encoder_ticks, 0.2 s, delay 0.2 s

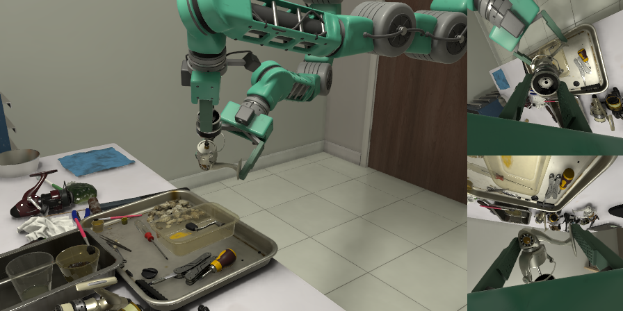R joints -31 -20 48 77 151 62 159, 552 42 206, 76 25 -59, -48 83 -26, 97. L joints -5 48 37 18 148 148 98, 602 72 320, -22 -42 -88, 53 70 -47, 46. Torso joints 333. Base. Camera 1043 807 568, -53 -77 -35, -82 57 -1
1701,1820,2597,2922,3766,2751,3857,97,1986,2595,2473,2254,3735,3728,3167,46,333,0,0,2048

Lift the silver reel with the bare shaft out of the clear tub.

1692,1814,2590,2934,3752,2729,3895,88,1983,2596,2468,2258,3740,3723,3174,37,333,0,0,2048
